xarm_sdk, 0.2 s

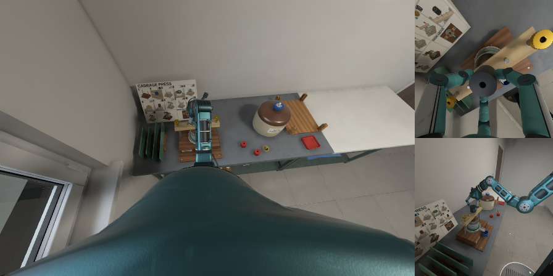R 604 -2 267, 22 2 -98, -91 -35 -21, 44, tips 0 -30 152, 26 15 152, -26 15 152. Base. Camera 98 -7 913, 49 -6 -87, -11 -99 0
arm.set_servo_cartesian([604.1, -2.0, 267.5, -167.7, -3.4, -69.6])
arm.set_gripper_position(252)
arm.move_thumb(0.0, -30.1, 151.5)
arm.move_index(26.2, 15.1, 151.7)
arm.move_middle(-26.1, 15.1, 151.8)
base.move(0.0, 0.0, 0.0)

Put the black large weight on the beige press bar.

arm.set_servo_cartesian([603.2, -1.8, 264.4, -167.6, -3.4, -69.6])
arm.set_gripper_position(167)
arm.move_thumb(0.0, -7.3, 142.2)
arm.move_index(-3.7, -0.9, 134.7)
arm.move_middle(3.9, -0.9, 134.8)
base.move(0.1, 0.0, 0.0)
